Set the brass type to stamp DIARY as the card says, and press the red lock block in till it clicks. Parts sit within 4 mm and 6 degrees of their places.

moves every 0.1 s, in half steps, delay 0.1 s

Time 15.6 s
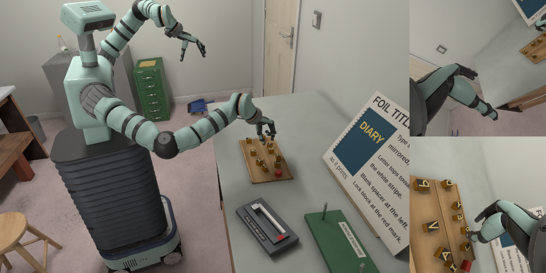C534 R546653460515596477582501557015t513520605i513560605m506536562e456623421 L478590534500600500404500471081t513510603i518411604m503410605e419547594

R518526567509454505500
R513532547505468502500
R505534524503484501500
R498522510
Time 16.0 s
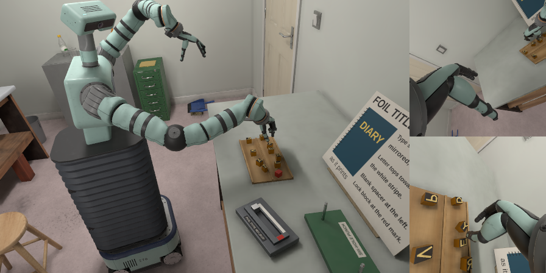C534 R550660472516598487563500578015t513520605i513560605m506536562e462625433 L478590534500600500404500471081t513510603i518411604m503410605e419547594

R497504504500498500500
hold
hold
hold
hold
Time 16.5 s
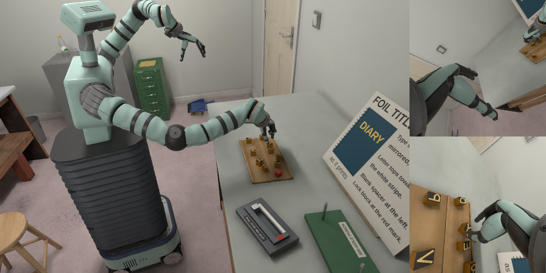C534 R551663473516598487561500579015t513520605i513560605m506536562e462626435 L478590534500600500404500471081t513510603i518411604m503410605e419547594

hold
R498496501
hold
R498496501
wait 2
R496506500
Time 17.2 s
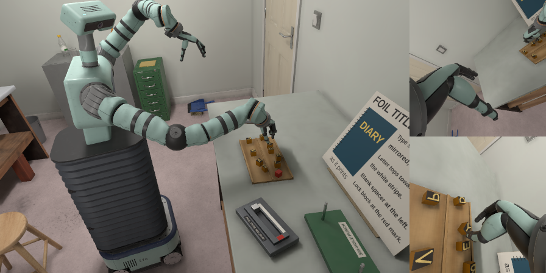C534 R551663473516598487561500579015t513520605i513560605m506536562e462626436 L478590534500600500404500471081t513510603i518411604m503410605e419547594

R495516498
R496518497
R497516499500498500500t500503500i500498500
R496510500t500506500i500496500
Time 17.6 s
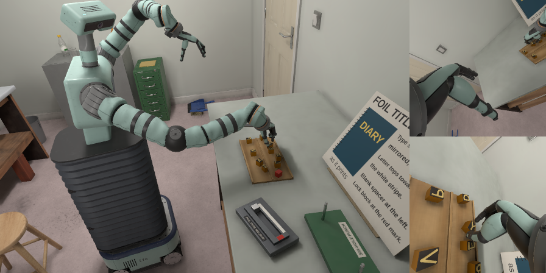C534 R551667472516598487561500579015t513520605i513560605m506536562e462627436 L478590534500600500404500471081t513510603i518411604m503410605e419547594

R496502502
Rt500505500i500496500
Rt500501500i500496500
Rt500502499i500498500
Rt500507498i501495499m500500499
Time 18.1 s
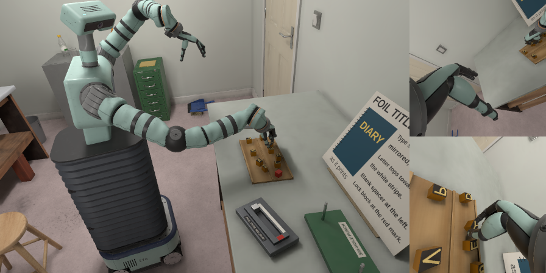C534 R551668473516598487561500579009t513525605i513556605m506536562e462628436 L478590534500600500404500471081t513510603i518411604m503410605e419547594

R496494502t501511496i502491497m500500497
R496478500t501510497
R496458495t501510497i501491497m500500497
R489440477499504498500m500500497
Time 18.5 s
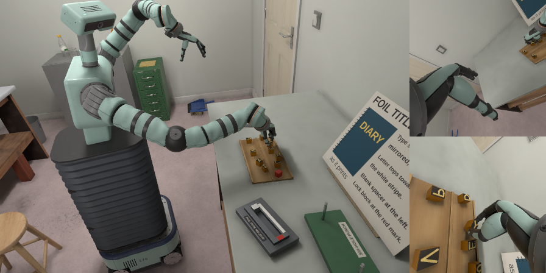C534 R551665472516598487561500579007t513526604i513555605m506536560e462627436 L478590534500600500404500471081t513510603i518411604m503410605e419547594

R482432453500508500500i501491498
R475446428500512500500t500509498m500500497
R470464408500514500500
R467476398501514502500
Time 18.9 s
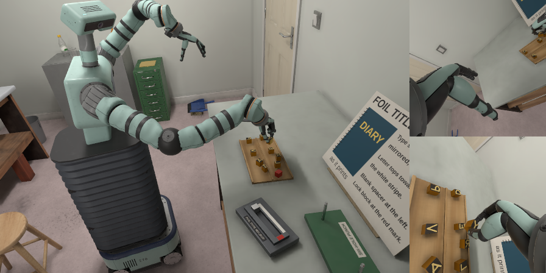C534 R547654460516598486566500575007t513526604i513555605m506536556e459623426 L478590534500600500404500471081t513510603i518411604m503410605e419547594

R469482397501514502500m500500498
R467488398500516500500
R467490398498516501500
R467492398498516501500t502508498m500501499
